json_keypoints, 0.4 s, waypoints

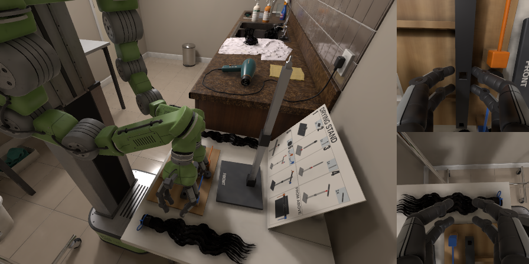R 439 -237 129, 0 -42 -91, -100 0 0, 32, tips 18 -24 146, 18 24 147, -18 24 147, -18 -24 147. L 423 -27 34, 0 0 -100, 100 0 0, 27, tips 18 21 147, 18 -22 147, -18 -22 147, -18 22 147. Base. Camera 574 -477 650, -21 73 -65, 96 28 0
{"right": {"points": [438.9, -186.6, 237.9, 465.2, -237.4, 129.3, 413.6, -237.4, 129.0], "thumb": [18.2, -23.5, 146.2], "index": [18.4, 24.0, 147.0], "middle": [-18.4, 24.4, 146.6], "ring": [-18.4, -24.5, 146.5]}, "left": {"points": [423.2, -27.2, 154.2, 446.6, -26.9, 34.2, 399.8, -26.9, 34.2], "thumb": [18.4, 20.9, 146.8], "index": [18.4, -21.9, 146.9], "middle": [-18.4, -21.9, 146.9], "ring": [-18.4, 21.9, 146.9]}, "base": [0.0, 0.0, 0.000]}

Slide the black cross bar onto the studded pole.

{"right": {"points": [438.5, -185.5, 237.5, 465.5, -236.7, 129.3, 413.7, -237.0, 128.9], "thumb": [18.2, -23.6, 146.2], "index": [18.4, 24.5, 146.4], "middle": [-18.4, 24.5, 146.0], "ring": [-18.4, -24.4, 146.0]}, "left": {"points": [423.7, -27.3, 154.2, 436.4, -27.0, 34.1, 409.8, -26.8, 34.3], "thumb": [18.4, 5.4, 140.7], "index": [18.4, -0.4, 137.9], "middle": [-18.4, -0.4, 137.9], "ring": [-18.4, 0.0, 137.8]}, "base": [0.1, 0.1, 0.000]}
